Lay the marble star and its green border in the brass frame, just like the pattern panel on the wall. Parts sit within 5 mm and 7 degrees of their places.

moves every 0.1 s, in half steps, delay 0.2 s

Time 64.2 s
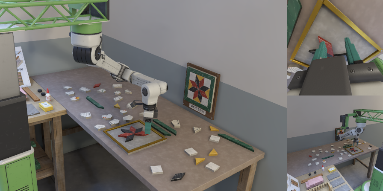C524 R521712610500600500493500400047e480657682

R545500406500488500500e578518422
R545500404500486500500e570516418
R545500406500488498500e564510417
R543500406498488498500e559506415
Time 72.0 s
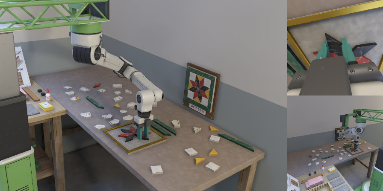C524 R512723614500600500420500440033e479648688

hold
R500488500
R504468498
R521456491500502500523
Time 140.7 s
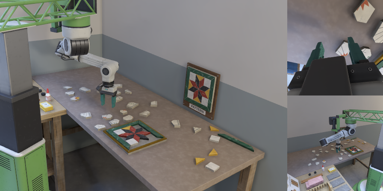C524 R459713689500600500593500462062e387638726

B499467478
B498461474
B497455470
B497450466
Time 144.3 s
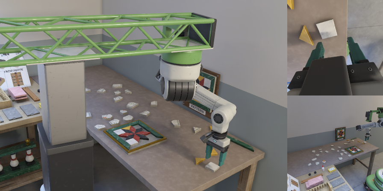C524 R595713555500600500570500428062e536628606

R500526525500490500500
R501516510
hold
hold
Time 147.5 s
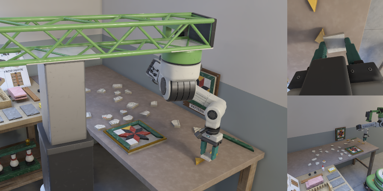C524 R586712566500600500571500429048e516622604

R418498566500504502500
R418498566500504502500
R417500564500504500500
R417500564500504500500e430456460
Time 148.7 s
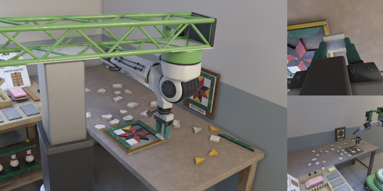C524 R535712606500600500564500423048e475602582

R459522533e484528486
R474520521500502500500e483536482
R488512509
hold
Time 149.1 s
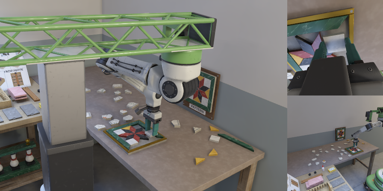C524 R523716616500600500562500422048e470606577

hold
hold
hold
hold
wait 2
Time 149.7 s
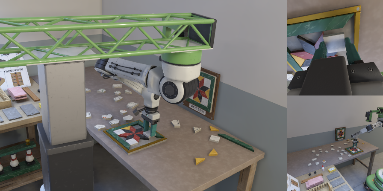C524 R521718617500600500562500421048e469610576

R502500501
R505502503500502500500
R508504506500504500500
R507506504
R503506503
R498508500
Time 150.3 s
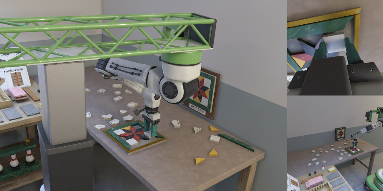C524 R523719618500600500560500420048e470611577

R498508500
R498508499
R498506500
R498504500
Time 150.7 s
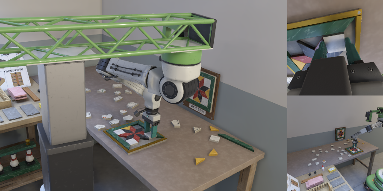C524 R522720618500600500560500420048e470612577

hold
hold
R500498498500502500510
R500500500500502500506
R500500500
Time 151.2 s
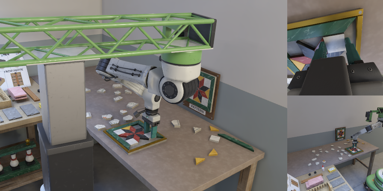C524 R522721618500600500560500420048e470612577

hold
hold
R502486500500498500500
R506468500500498500508
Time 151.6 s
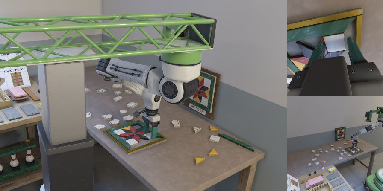C524 R522721618500600500559500420057e470613577

R527458501500494500500
R559460504500490498500
R587470503500486498500e544490544
R600484505500484500500e560494557
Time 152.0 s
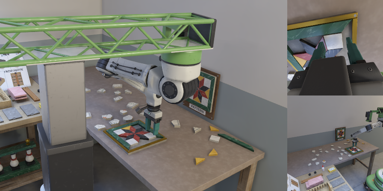C524 R526715618500600500562500422054e471609578

R607492506500484500500
R609498505500484500500
R611500505500484500500
R611500505500482500500e581516550
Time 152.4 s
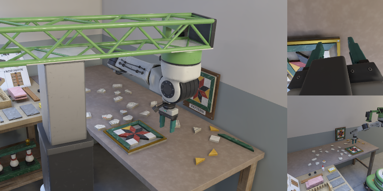C524 R547712619500600500571500429062e482608588

R611498505500482500500e584518545
R611498505500484500500e577538534
R611500505500484500500e577546528
R609500505502484500500e578552522
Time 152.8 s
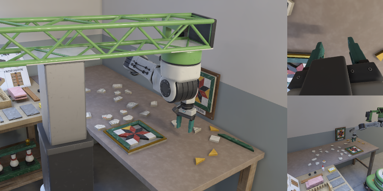C524 R574711621500600500580500440062e503615601

R609502505502484500500e587548519
R609508505500484500500e595536517
R598514506500484500500e592520514
R586520505501486498500
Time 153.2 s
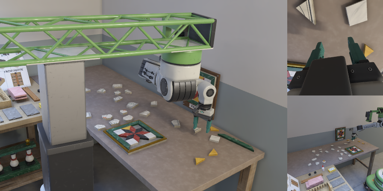C524 R597712622500600500587500450062e522625605

R563524503501490498500
R542526502500494500500
R521518501500496500500
hold
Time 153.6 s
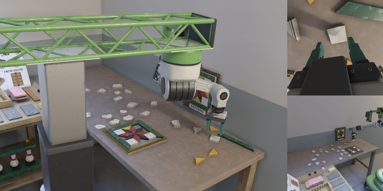C524 R610717623500600500590500457062e534628606

R500500500
hold
R500500500
R500510500502498500500
R499524502502494500500
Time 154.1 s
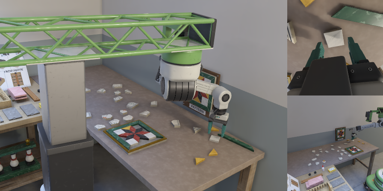C524 R612718623500600500591500458062e537630606

R499528502
R498522500500498500500
R498514500
R496508501500500500460
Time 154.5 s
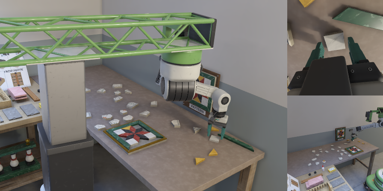C524 R612723623500600501592500461062e538633605

R498504500500500500460
R502502500500500500460
hold
R502500500500500500460
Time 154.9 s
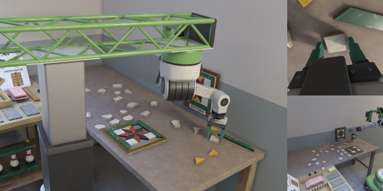C524 R612725623500600500592500461062e538634604

R500500500500500500460
R500500500500500500490
R500500500500500500490
R500500500500500500490
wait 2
R498480499e495482505
R494458500500502500500
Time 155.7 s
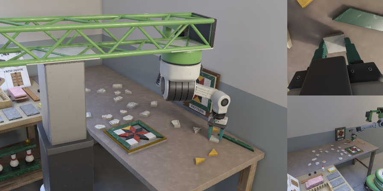C524 R612725623500600500592500461048e538634604

R472444505500506500500
R447444509500510500500
R421458514500512500500
R405474516498512500500e413474491
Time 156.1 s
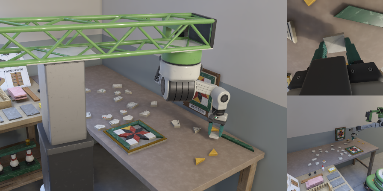C524 R610718624500600501591500459048e535629606

R395490518498514500500e412478485
R393496519500514500500
R393500519500514502500
R393498519500514502500
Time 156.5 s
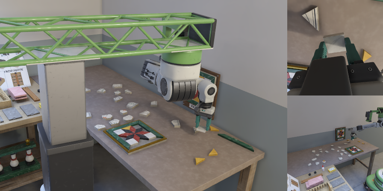C524 R591712627501600500587500450048e517624604

R393500519500514500500e424490468
R393500519500514500500e428484467
R395500518500514500500
R395498518500514500500
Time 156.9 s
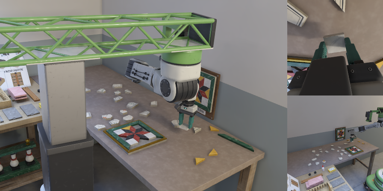C524 R568712631500600501581500442048e499622598

R393498519500514500500
R393500519500514502500
R393500519500514502500e451492461
R393500519500514500500e455492462
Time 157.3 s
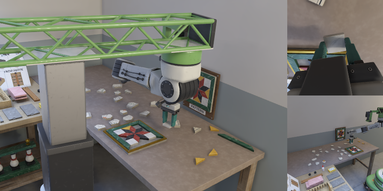C524 R543712636501600501574500432048e482620587

R395504518500514500500e459500461
R397510518500514500500e466506465
R409514517500512500500
R423520513500510502500
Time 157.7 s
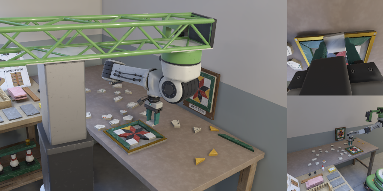C524 R520712640501600501566500425048e473620579

R447522509500508502500
R467520506500506500500
R484512502
hold
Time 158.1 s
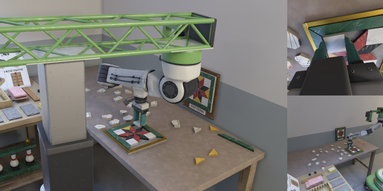C524 R506716642500600500561500421048e471622576

hold
hold
R500500500
R500502500
R500506500
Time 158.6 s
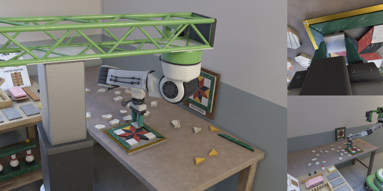C524 R504718642501600500560500420048e471624575

R500506500
R500508500
R500508500
R500508498
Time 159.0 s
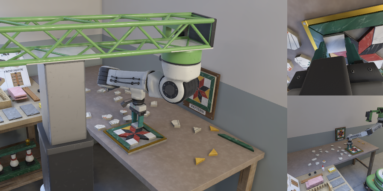C524 R504719643501600500560500420048e471625576

R499506496
R500504498
hold
hold
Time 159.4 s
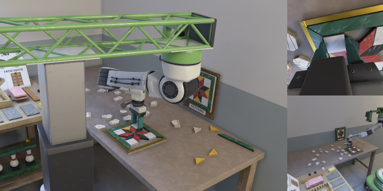C524 R504721642501600500560500420048e471626575

hold
R500500498500500500510
R500500498500500500506
hold
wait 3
